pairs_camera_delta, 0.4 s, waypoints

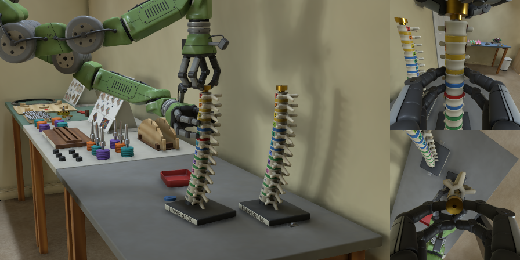R 13 -105 1481, 2 98 19, -59 16 -79, 23, tips 18 -20 131, 18 19 131, -18 8 126, -18 -8 126. L 23 -6 1497, 53 32 -78, -84 11 -53, 29, tips 19 22 146, 18 -23 146, -18 -24 146, -18 23 146. Base. Camera 520, -1 -98 -19

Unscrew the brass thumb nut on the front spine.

R: position x=+0 y=+0 z=+0 rotation rx=+0.0 ry=+1.6 rz=+0.4 grip=-2 thumb thumb_x=+0 thumb_y=+0 thumb_z=+0 index index_x=+0 index_y=+0 index_z=+0 middle middle_x=+0 middle_y=+1 middle_z=+0 ring ring_x=+0 ring_y=-1 ring_z=+0 | L: position x=+0 y=+0 z=+0 rotation rx=+0.0 ry=-0.3 rz=-0.1 grip=-15 thumb thumb_x=+0 thumb_y=-14 thumb_z=-5 index index_x=+0 index_y=+22 index_z=-8 middle middle_x=+0 middle_y=+23 middle_z=-9 ring ring_x=+0 ring_y=-21 ring_z=-8 | base forward=+0 left=-1 turn_left=+0.0
